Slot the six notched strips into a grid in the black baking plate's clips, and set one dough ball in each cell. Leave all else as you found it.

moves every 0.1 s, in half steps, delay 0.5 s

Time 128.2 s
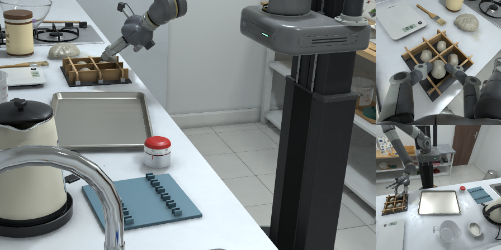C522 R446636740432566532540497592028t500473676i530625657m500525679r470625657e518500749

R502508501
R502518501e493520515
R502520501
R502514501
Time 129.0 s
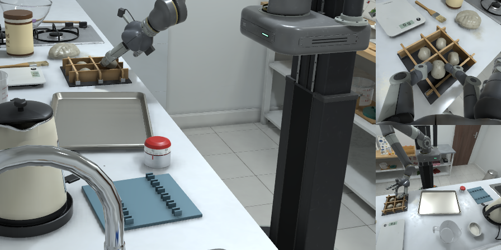C522 R446640740432566532540496592028t500473676i530625657m500525679r470625657e516504752

R500492500t500487500m500513499
R500488500t500483499m500517499
R500480500t500489500m500511500
R500464500t500496500m500503500
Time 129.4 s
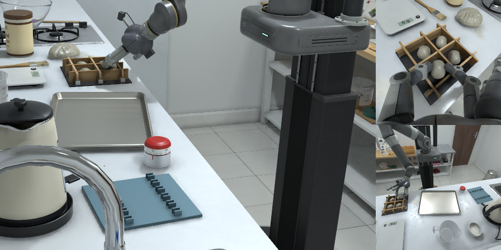C522 R446642741432566532540496592028t500473676i530625657m500525679r470625657e515507753

R503448500
R501428498
R500414500m500499500
R500406500e573416441
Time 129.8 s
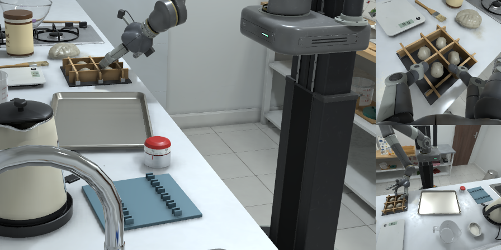C522 R446640741432566532540496592053t500461676i530625657m500538678r470625657e516505752

R498404499e578422435
R500410500e575432429
R500420500e568444431
R499442502e549462447
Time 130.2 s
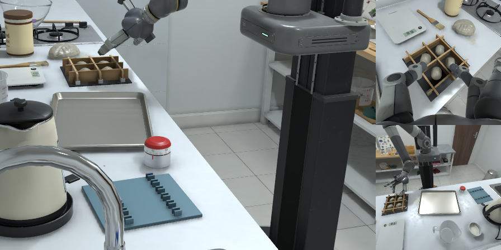C522 R446627741432565532540497592055t500460676i530625657m500538678r470625657e523494746

R499462502e531478466
R497482500e516490484
hold
R500500500
